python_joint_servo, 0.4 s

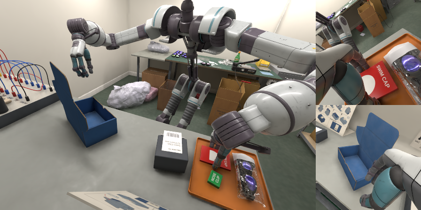R joints 70 58 -41 113 85 -69 6, 649 -201 205, -16 20 -97, 75 66 1, 40, tips 22 28 154, 29 88 155, 6 88 155. L joints 75 81 -74 104 107 -95 -132, 431 507 24, 0 0 -100, 89 45 0, 85, tips 21 -6 153, 30 -111 155, 6 -113 154. Torso joints 473. Base. Camera 918 604 491, -62 -59 -51, -72 69 9
right.servo_j([1.228, 1.005, -0.708, 1.978, 1.485, -1.211, 0.112])
right.gripper.move(0.040)
right.move_thumb(0.022, 0.028, 0.154)
right.move_index(0.029, 0.088, 0.155)
right.move_middle(0.006, 0.088, 0.155)
left.servo_j([1.315, 1.418, -1.285, 1.824, 1.868, -1.660, -2.311])
left.gripper.move(0.085)
left.move_thumb(0.021, -0.006, 0.153)
left.move_index(0.030, -0.111, 0.155)
left.move_middle(0.006, -0.113, 0.154)
torso.move(0.473)
base.move(0.000, 0.000, 0.000)

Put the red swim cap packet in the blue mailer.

left.servo_j([1.349, 1.453, -1.235, 1.872, 1.904, -1.722, -2.271])
left.gripper.move(0.069)
left.move_thumb(0.021, -0.020, 0.153)
left.move_index(0.029, -0.102, 0.155)
left.move_middle(0.006, -0.107, 0.154)
